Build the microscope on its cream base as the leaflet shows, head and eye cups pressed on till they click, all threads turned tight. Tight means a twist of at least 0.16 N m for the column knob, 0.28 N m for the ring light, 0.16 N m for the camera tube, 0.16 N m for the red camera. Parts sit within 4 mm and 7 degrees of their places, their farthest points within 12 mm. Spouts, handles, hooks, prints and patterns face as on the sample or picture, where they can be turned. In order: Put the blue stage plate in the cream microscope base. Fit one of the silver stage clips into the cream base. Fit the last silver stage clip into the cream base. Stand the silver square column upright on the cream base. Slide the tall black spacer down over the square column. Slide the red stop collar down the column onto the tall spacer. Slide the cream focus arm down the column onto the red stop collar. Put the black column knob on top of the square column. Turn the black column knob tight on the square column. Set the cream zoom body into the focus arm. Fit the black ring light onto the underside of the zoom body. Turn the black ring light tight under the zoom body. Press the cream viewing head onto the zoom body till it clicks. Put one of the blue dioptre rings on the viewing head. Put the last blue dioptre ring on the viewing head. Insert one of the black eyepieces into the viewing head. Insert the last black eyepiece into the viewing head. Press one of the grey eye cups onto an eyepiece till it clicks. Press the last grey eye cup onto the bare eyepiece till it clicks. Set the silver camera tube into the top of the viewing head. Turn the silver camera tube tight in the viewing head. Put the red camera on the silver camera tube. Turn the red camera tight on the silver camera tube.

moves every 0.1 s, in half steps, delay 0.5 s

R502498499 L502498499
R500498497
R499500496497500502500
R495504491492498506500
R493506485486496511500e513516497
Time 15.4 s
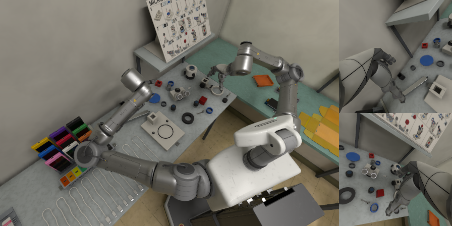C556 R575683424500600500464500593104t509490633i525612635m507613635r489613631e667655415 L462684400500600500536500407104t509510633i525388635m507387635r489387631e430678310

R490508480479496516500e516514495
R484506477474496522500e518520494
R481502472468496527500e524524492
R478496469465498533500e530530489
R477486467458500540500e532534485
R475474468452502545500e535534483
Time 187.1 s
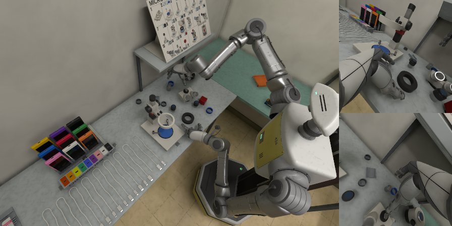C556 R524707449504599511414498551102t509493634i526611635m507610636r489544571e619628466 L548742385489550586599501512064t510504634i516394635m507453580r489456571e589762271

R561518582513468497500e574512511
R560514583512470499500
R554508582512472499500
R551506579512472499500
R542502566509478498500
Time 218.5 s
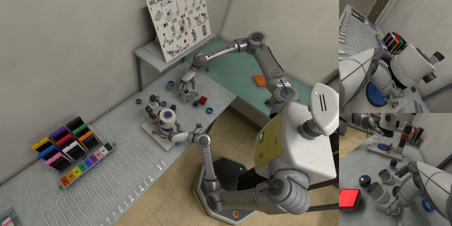C556 R546737451513596477417498444104t509490633i525612635m507613636r489543571e638653478 L507723373447521582584499554081t510500634i526404636m507403635r489455561e580759277

L496496495498538501500t500498500r500500505
L494496495498538501500
L495496496497536500500
L495498496497536500500
L495498496497538500500
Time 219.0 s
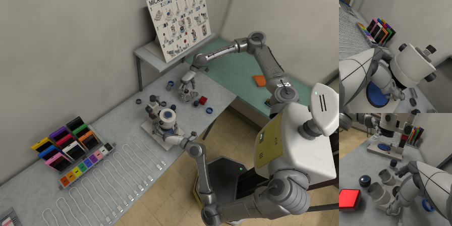C556 R546737451513596477417498444104t509490633i525612635m507613636r489543571e638653478 L507723373474523594596499527094t509505634i526396636m507395635r489456565e570753259

L493498498497536500500t500499500i500501500m500502500
L495496496500532500500t501496500i500505500m500506500
L495496496500524500500t501493500i500508500m500509500
L498496497498514501500t502491500i500510500m500511500
L500498497t500502500i500510500m500505500
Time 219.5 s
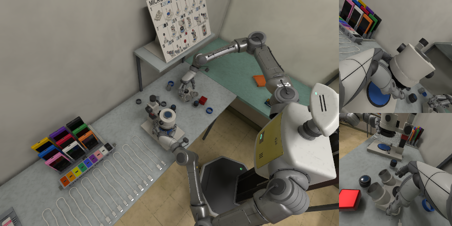C556 R546737451513596477417498444104t509490633i525612635m507613636r489543571e638653478 L507723373510524596599500490092t510503634i526395636m507395635r489456571e556739244

Lt500499500i500499500m500501500
Lt500488501i500503500m500505500r500500499
L503498498500498500500t501476500i499506500m500509499r500500497
L503498498500490500500t502470499i499512500m500513499
L506498498502480499500t501472499r500500497e532554518
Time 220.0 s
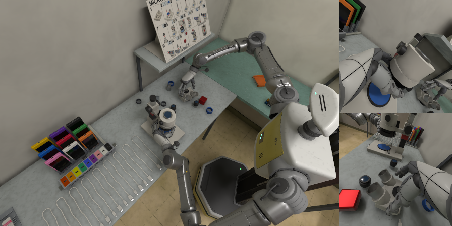C556 R546737451513596477417498444104t509490633i525612635m507613636r489543571e638653478 L506722373533525591594500466082t510500634i525402636m507402635r489456571e544721237

L508500497503470500500t501472499i499513500m500514499r500500497
L509500498503464500500t501472499m499514498r500500497
L509500498503462500500t501472499r500500497e561582552
L509498498503462500500t501472499r500499497
L507500499503462500500t501471498r500499497
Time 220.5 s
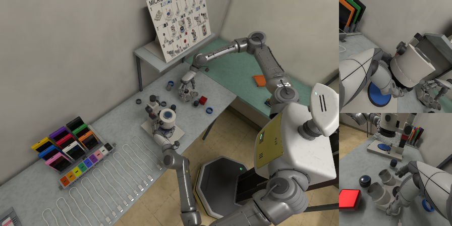C556 R546737451513597477417498444104t509490633i525612635m507613636r489543571e638653478 L506723373531526592595500468078t511498634i526404636m507404635r489456569e545723237

L507500499503462500500t501471498r500499497
L507500499503462500500t501471499r500499498
L506500501503462500500t501471499e556546575
L506500501503462500500t501471499r500498499
L507500502503462500500t501471499e545528574
